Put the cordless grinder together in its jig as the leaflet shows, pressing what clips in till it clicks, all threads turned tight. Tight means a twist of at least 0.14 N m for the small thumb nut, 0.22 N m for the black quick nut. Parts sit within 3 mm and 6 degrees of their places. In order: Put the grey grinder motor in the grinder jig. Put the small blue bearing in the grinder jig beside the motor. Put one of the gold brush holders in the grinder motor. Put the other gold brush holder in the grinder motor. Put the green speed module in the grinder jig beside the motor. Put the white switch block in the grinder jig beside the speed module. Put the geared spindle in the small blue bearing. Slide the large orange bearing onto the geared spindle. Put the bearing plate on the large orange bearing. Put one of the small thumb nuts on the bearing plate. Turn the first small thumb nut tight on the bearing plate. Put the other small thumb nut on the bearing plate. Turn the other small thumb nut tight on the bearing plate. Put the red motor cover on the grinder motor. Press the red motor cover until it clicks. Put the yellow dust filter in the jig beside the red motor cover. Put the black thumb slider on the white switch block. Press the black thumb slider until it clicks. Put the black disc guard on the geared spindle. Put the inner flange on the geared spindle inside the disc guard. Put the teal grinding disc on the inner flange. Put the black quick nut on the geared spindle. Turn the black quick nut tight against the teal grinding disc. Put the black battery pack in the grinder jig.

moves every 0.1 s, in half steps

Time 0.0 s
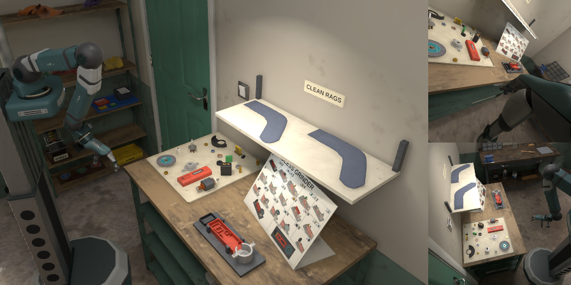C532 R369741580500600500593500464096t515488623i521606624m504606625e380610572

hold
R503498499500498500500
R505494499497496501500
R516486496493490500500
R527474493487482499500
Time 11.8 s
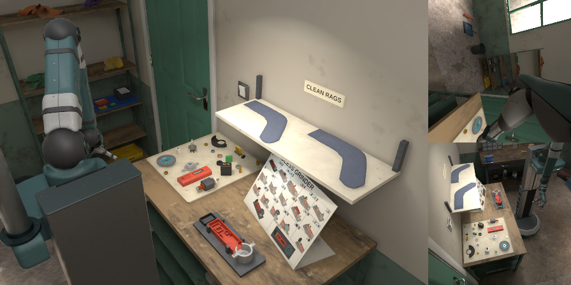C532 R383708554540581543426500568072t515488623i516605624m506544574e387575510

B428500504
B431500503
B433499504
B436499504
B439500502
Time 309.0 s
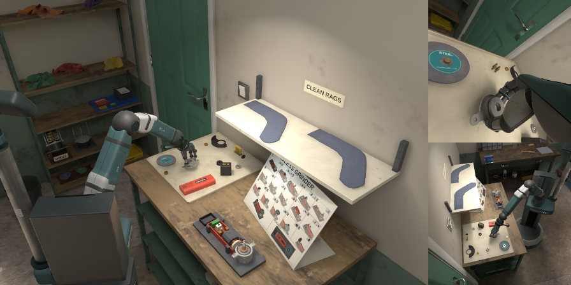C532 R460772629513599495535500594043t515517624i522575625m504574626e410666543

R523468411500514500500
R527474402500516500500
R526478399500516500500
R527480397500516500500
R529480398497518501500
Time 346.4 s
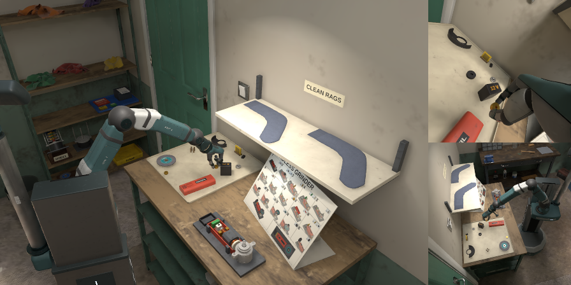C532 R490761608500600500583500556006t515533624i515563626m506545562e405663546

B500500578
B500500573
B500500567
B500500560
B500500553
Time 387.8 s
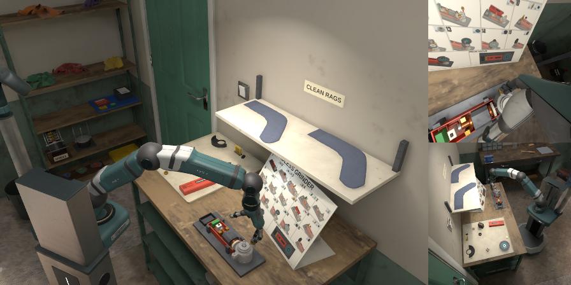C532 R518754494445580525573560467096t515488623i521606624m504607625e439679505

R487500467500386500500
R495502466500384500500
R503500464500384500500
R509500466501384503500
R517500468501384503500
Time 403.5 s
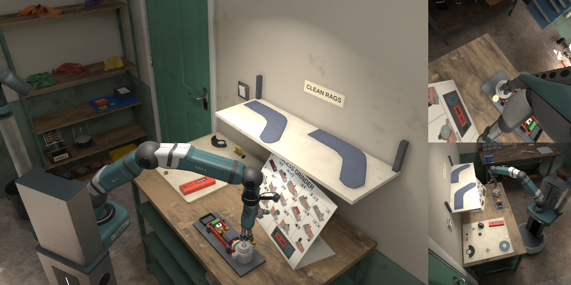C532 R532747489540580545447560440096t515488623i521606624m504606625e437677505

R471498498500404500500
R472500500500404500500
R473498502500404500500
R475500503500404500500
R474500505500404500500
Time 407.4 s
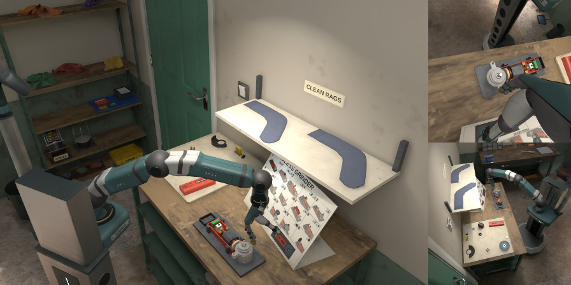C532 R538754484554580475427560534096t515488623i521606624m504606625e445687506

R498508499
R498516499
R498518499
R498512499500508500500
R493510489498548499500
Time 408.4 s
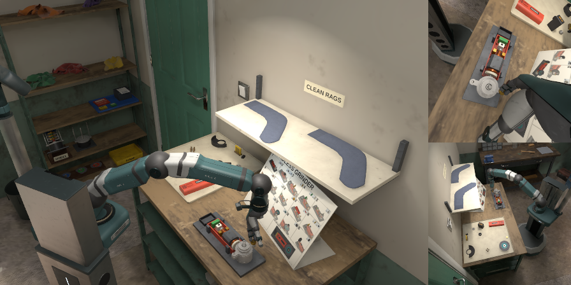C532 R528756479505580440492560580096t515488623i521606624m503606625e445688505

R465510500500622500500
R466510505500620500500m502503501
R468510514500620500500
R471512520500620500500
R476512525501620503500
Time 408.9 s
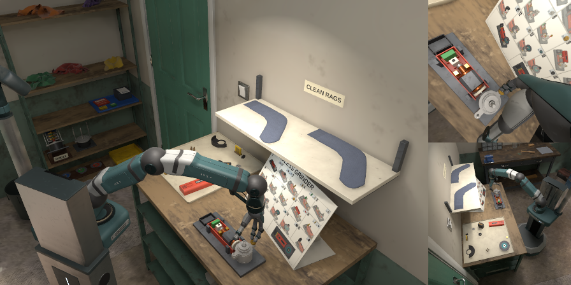C532 R519755484453581465566559546096t515488623i521606624m505607625e442683504

R481512528502618504500
R489512530502618504500m500501501
R494512534502618504500
R501512533503616507500m499501501
R506512532503616507500m499500501
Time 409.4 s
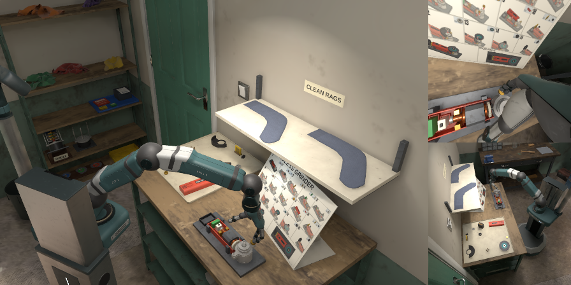C532 R519755494446581522575558469096t515488623i521606624m505608625e439679505

R513512529503618507500m498500502
R518512528503618507500m498499502
R524514522503616507500
R526514518503616507500
R529516510501616505500
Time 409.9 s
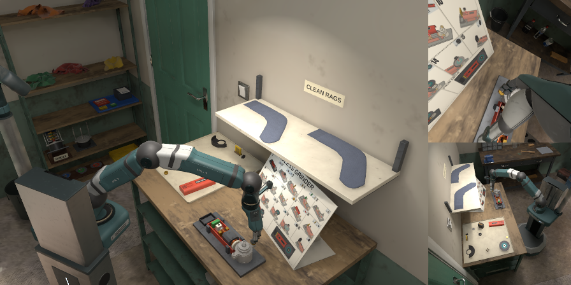C532 R527755499491580559515560421096t515488623i521606624m504608626e438678507

R529516506501616505500m498498501
R532516498502616504500
R530514493501618503500
R529514487501618503500m499500500
R526514481501618503500
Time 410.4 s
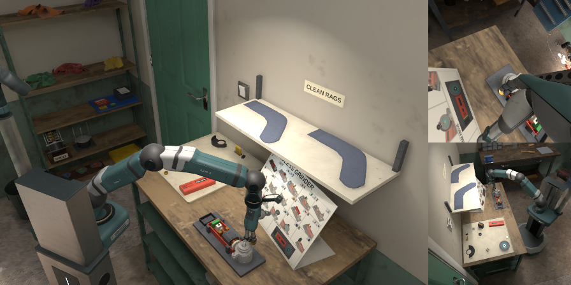C532 R536755495545580540440560447096t515488623i521606624m504606625e441681507

R520512475500620500500
R517512473498612499500
R510512483499574497500m499501501
R509510494499532497500
hold
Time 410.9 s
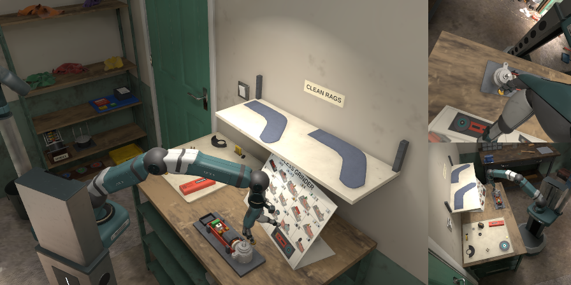C532 R538756489559581506420559493096t515488623i521606624m504606625e444685507

hold
Rm499501501
hold
Rm500502501
hold
R506506501
R506496501
R504492509499472497500
R500494523499426497500
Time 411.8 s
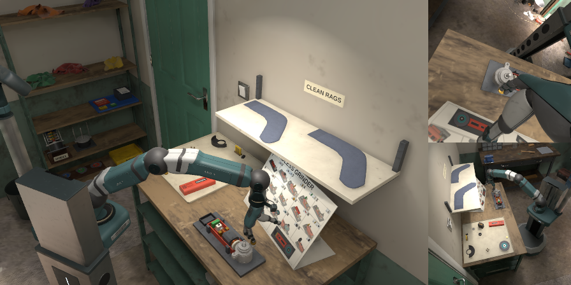C532 R539755491558581514421559482096t515488623i521606624m504608626e444685507

R489496530499392497500m500499499
R483498532501382498500
R477498526500382500500
R473500521500382500500
R468500514500384500500
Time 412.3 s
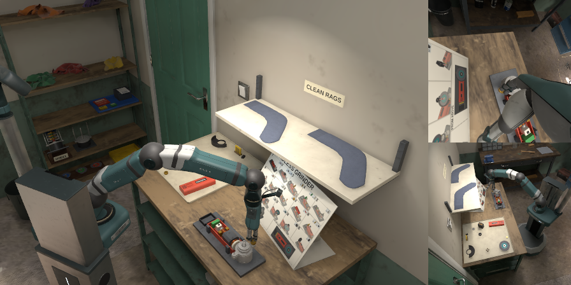C532 R533754499524580555467560427096t515488623i521606624m504607625e440680508

R464500509500384500500
R464500502500384500500
R464500494500382500500
R469498486500382500500
R472498481500384500500
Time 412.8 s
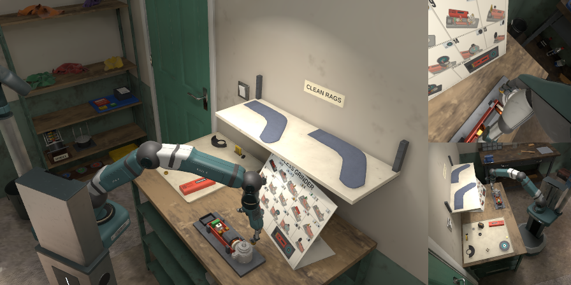C532 R521754498461580546552560439096t515488623i521606624m504607625e438678506

R475500476500384500500
R480500471500384500500
R487500467500384500500
R493500465500382500500
R500502465500382500500
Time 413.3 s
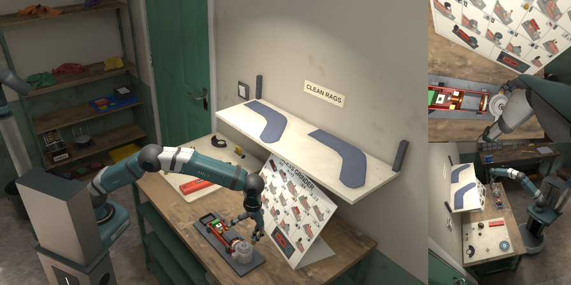C532 R517754488441580490579560513096t515488623i521606624m504607625e440680505

R507500465500382500500
R509504473500410500500
R506512487500456500500
R500514496
R500512500
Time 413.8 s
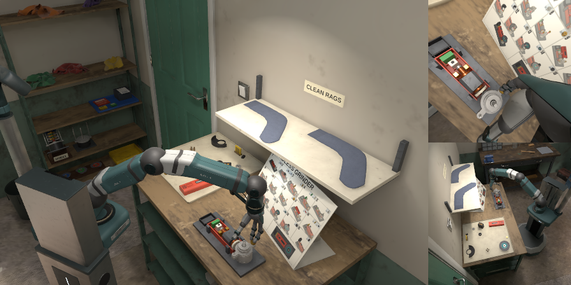C532 R519755483453580463563560549096t515488623i521606624m504606625e441683504

R495512509501530503500
R489510522501574503500
R489510530501606503500
R491512534501618503500
R498516534501620503500i500502500m501503501
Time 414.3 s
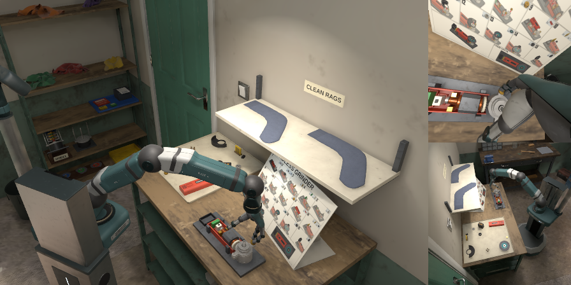C532 R518756490442581503581558495096t515488623i521605624m503605625e440680505

R504518535502620504500
R511520535501620505500m502504501
R515522533503618507500
R520522529503618507500i500501500m502505501
R525524524503616507500
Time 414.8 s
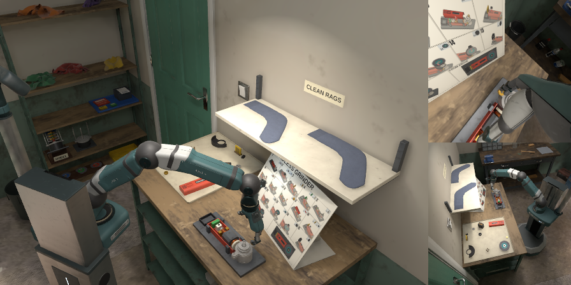C532 R523756497470581550546558433096t515488623i521605624m504604625e438678506

R528524519504618509500m502506501
R531524514502618508500
R533526508503618507500m501506502
R534526502501620505500
R532526494501620503500
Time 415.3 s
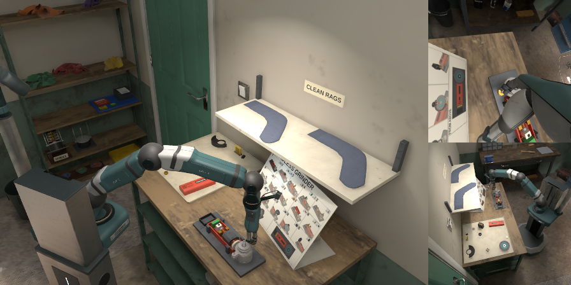C532 R534755497531580552459560432096t515488623i521606624m506606625e440680507

R531528488501620503500m499506502
R527528483500620500500m498505501
R523528477498622499500
R519528484498594496500m497504501
R516528496499550495500m496503501
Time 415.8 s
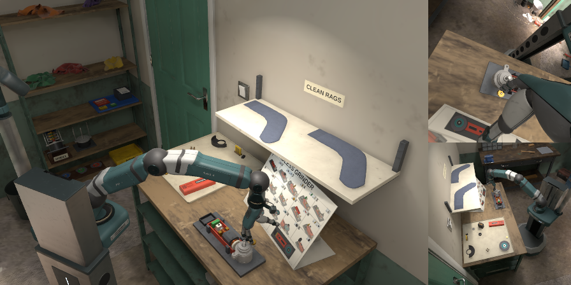C532 R537755489557582510419558487096t515488623i521606624m508608625e444686507

hold
Rm495502502
Rm494502502
Rm494501502
Rm493501502
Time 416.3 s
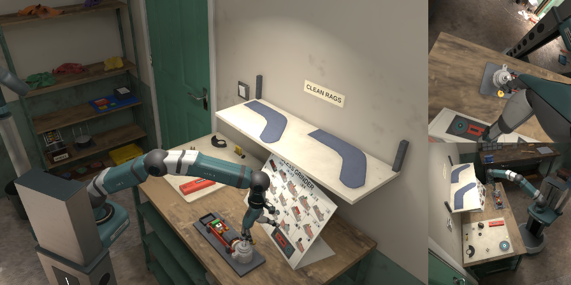C532 R537756489557582507418557492096t515488623i521606624m508608625e444687507

hold
R517524506m492500502
R516510508
R516498508m491500502
R514490508m491498501
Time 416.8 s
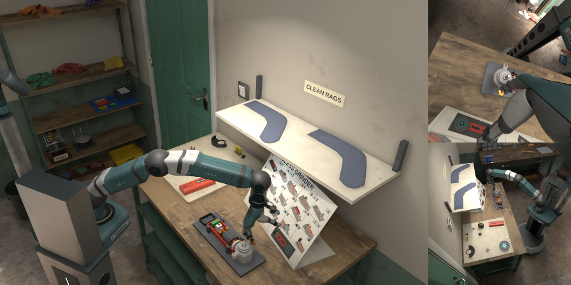C532 R539755489557582507419558492096t515488623i521606624m501609627e444687507

R507484504m493497500
R500478500m501498499
R501480498m505499499
R501488498m506500499
hold
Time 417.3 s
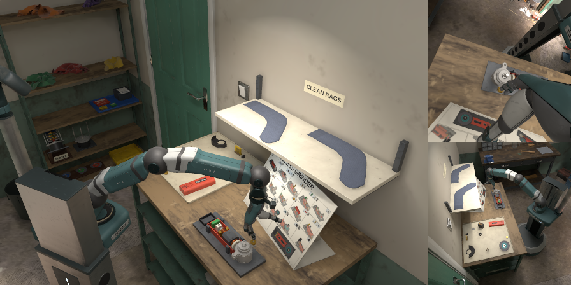C532 R539751489560580506420560493096t515488623i521606624m503606626e443685507

R498500499
R501502503
hold
hold
hold
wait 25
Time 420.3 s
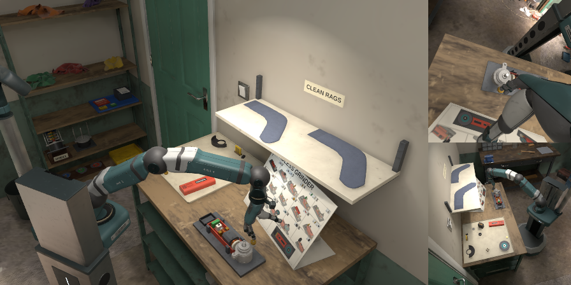C532 R539751489560580505420560493096t515488623i521606624m504606625e443684507

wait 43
R499498502500496500500
R498498503501492498500
R496498507499484497500
R495500511499476495500
R496500514499468495500
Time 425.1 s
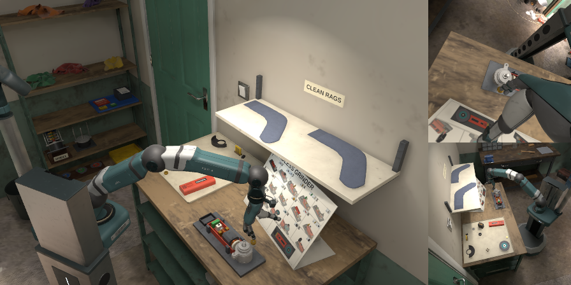C532 R539751491560579510422561486096t515488623i521606624m504606625e441682508

R495498516498464492500
R494498517498462492500
R494498517497462493500
R494498517497462493500
R494498517495462492500
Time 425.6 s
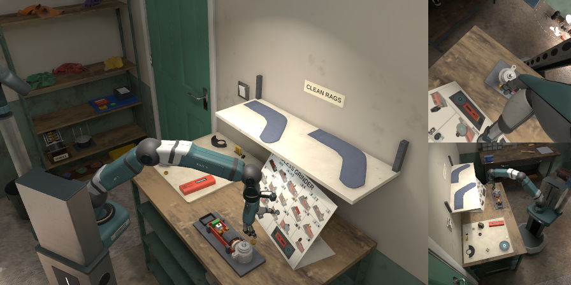C532 R538750496559576528434565461096t515488623i521606624m504606625e437676509

R494496517495462492500
R496498518495462492500
R497498517494462494500
R497498517494464494500
R496498518492464493500
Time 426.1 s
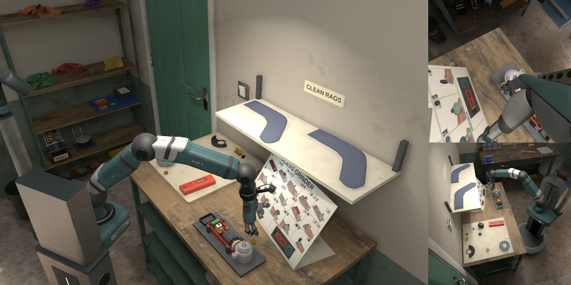C532 R536750501551574544458566438096t515488623i521606624m504606625e434672510

R496498518494462491500
R496498518492462493500
R496498518492462493500
R497496520492464493500
R497496520492464493500
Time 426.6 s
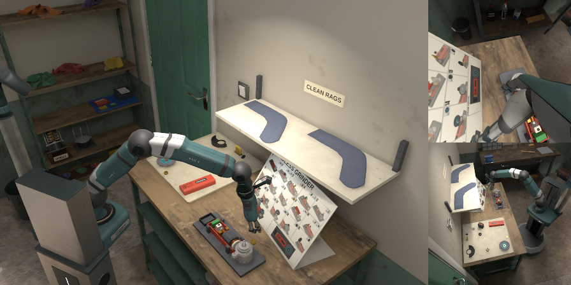C532 R535749506539575554485563424096t515488623i521606624m504606625e431669512

R497498520490462494500
R497498520490462494500
R497496520490464494500
R495496520490464494500
R496498521490464494500
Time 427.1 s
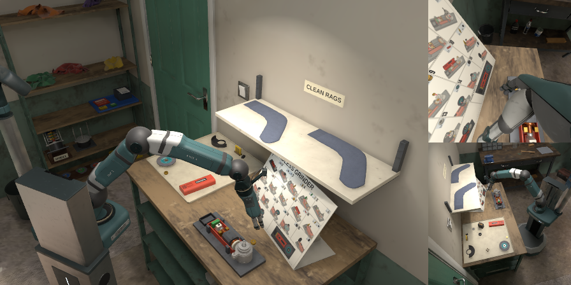C532 R534749511524578558515556418096t515488623i521606624m504606625e429667513

R496498521490464494500
R497496520488464493500
R497496520488464493500
R496496521488464493500
R496498521487464494500
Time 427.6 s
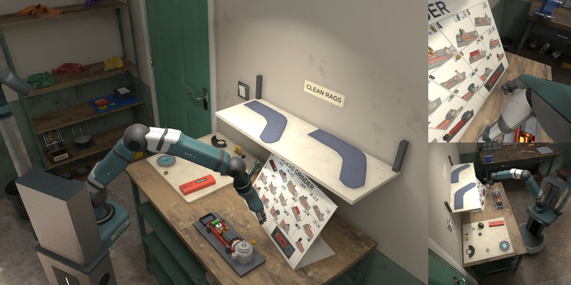C532 R532748516511583555544546423096t515488623i521606624m504606625e427665515

R496496521487464494500
R498496522488466493500
R498496522486466492500
R495498523485464493500
R495498523485464493500
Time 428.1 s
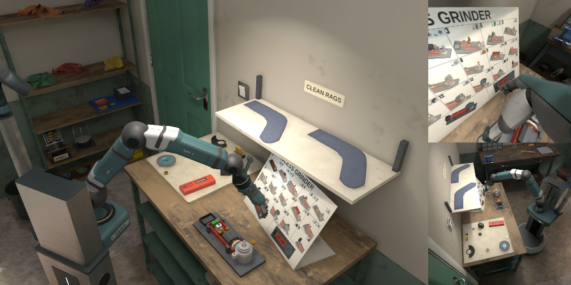C532 R531748521501588547567535434096t515488623i521606624m504606625e425664517

R495496523485466493500
R495496523485466493500
R495496523485466493500
R495498523485466493500
R495496523484466492500
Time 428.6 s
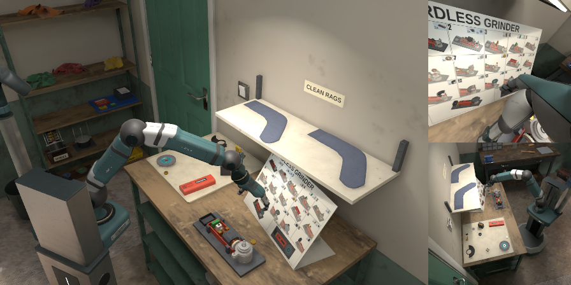C532 R530747526493594533587522457096t515488623i521606624m504606625e423663519

R495498523484466492500
R495498523484466492500
R495498523484466492500
R495496523484466492500
R494496522484468492500
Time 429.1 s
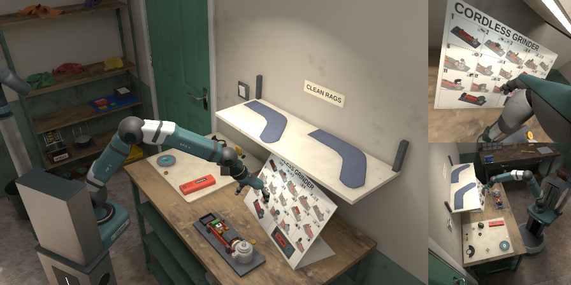C532 R529747531492598516598511483096t515488623i521606624m504606625e421661521

R493498524484468492500
R493498524482466491500
R493498524482466491500
R494498522482468491500
R495498523482468491500
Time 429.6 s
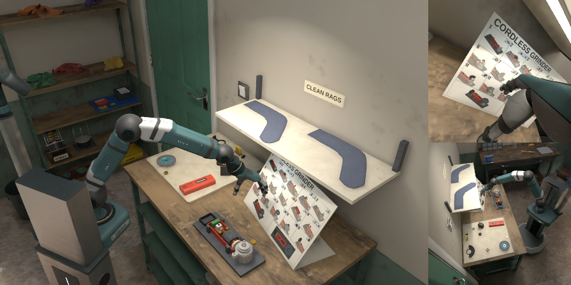C532 R527746536497600498599503511096t515488623i521606624m504606625e419660523

R494498522484470492500
R493498519485474493500
R494498513490482494500
R498500508495490497500
hold
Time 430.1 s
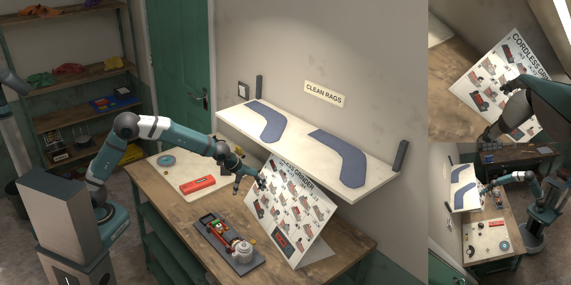C532 R526746539504599487595500530096t515488623i521606624m504606625e417659524

hold
hold
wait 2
Ri499500500m500496500
Ri497500500m500476497
Ri495500500m501449480
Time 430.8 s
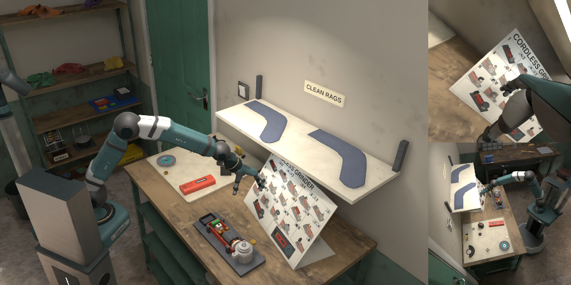C532 R526746540504599487595500530096t515488623i519606624m504591624e417659524

Ri495500500m502445456
Rm502465456
Rm501487473
hold
Rm500499495
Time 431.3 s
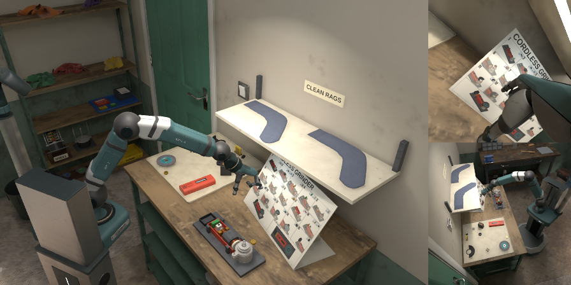C532 R526746540504599487595500530072t515488623i515606624m506544579e417659524

hold
hold
B500500502
B500500508
B500500518
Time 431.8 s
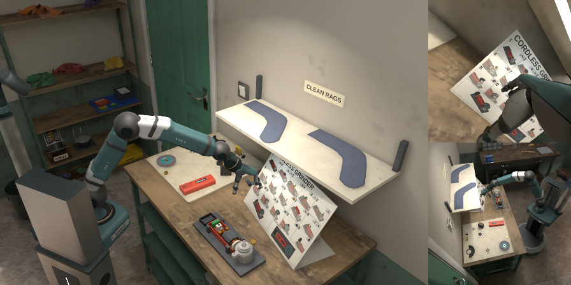C532 R526746541504599487595500531072t515488623i515606624m506544575e417659525

B500500529
R499500502 B500500539
R499500502 B500500548
R499500502 B500500556
R499500502 B500500563
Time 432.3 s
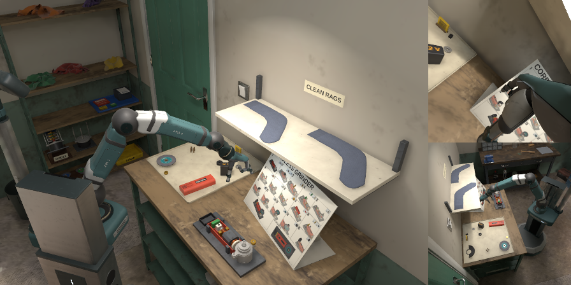C532 R519746563506599487590500544072t515488623i515606624m506544575e414659532

B500500570
B500500576
R499498502 B500500580
B500500583
B500500585
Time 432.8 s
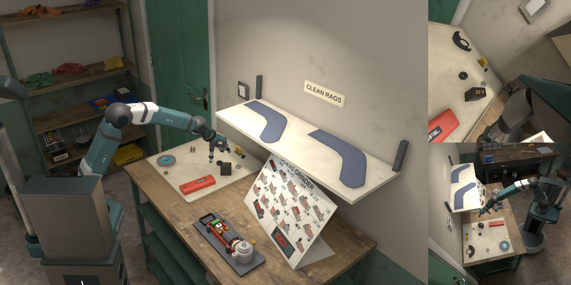C532 R495746607509599490573500569072t515488623i515606624m506544575e405659544

B500500587
B500500586
B500500585
B500500582
B500500580
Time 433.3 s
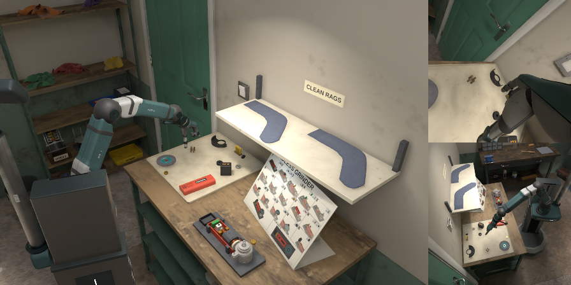C532 R459746640512599493549500587072t515488623i515606624m506544575e392659554

B500500574
R500500500 B500500569
B500500561
B500500553
R500500500 B500500545
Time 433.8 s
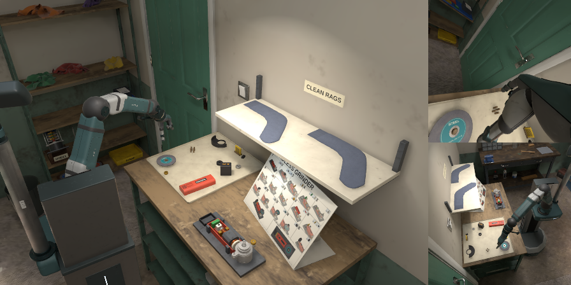C532 R427746657513599496528500596072t515488623i515606624m506544575e380659558

B500500536
R501500498 B500500526
R503500499 B500500516
hold
hold
